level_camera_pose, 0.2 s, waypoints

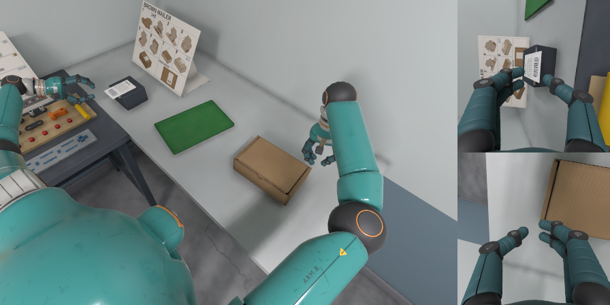R 289 601 432, 9 99 -7, -88 11 47, 16, tips 0 -17 146, 12 16 146, -12 16 147. L -552 643 797, 83 39 39, -28 91 -30, 30, tips 0 24 146, 12 -23 146, -12 -23 146. Base. Camera 759, 2 80 61, 100 -2 0
R572650358509599493412511547016t500500500i500500500m500500500 L362661449583539539472591470030t500500500i500500500m500500500 B500500500

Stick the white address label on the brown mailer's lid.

L365664451584539539472591470030t500500499i500499500
